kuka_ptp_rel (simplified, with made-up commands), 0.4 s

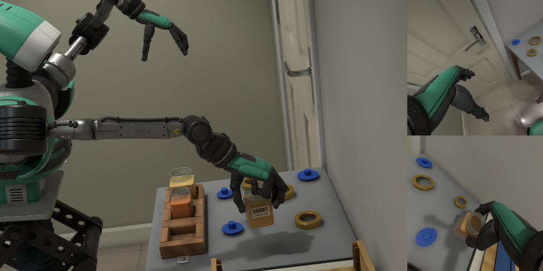R joints -27 117 22 90 106 -39 11, 575 -429 1010, 1 1 -100, 100 4 1, 53, tips 14 12 124, 24 81 125, 7 81 125, -10 41 57, -22 41 52. L joints 131 57 -80 117 92 -97 60, 424 169 1220, 0 0 -100, -100 0 0, 96, tips 15 12 123, 21 -106 124, 4 -106 125, -13 -107 122, -28 -104 102. Torso joints 246. Base. Camera 451 -1587 1623, 3 93 -36, 99 -8 -14

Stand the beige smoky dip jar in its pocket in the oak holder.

R: PTP_REL {A1 23.87, A2 -12.89, A3 -13.38, A4 16.35, A5 -17.00, A6 -10.96, A7 12.59}
R: GRIP(38.5)
R: SET_ring({ring_x 0.1, ring_y 1.2, ring_z -0.9})
L: PTP_REL {A1 0.03, A2 -0.17, A3 0.00, A4 -0.24, A5 -0.01, A6 -0.04, A7 -0.08}
